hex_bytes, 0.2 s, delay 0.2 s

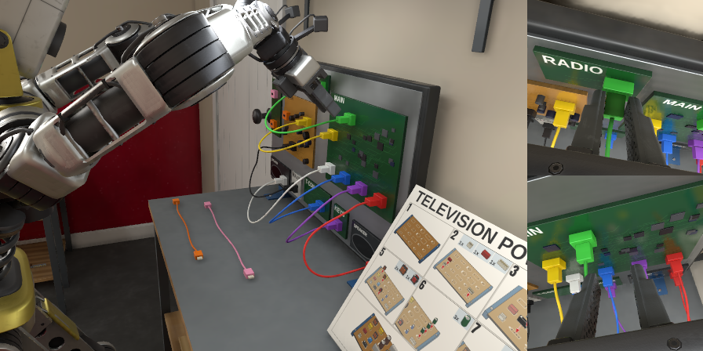R 126 158 814, 66 70 26, 36 1 -93, 30. L 111 135 990, 70 66 26, 35 0 -94, 20. Base. Camera 524, 1 35 94, 100 -1 0

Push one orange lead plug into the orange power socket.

7F38037F5800800800BA98027FF7EC800800800BAA800800800
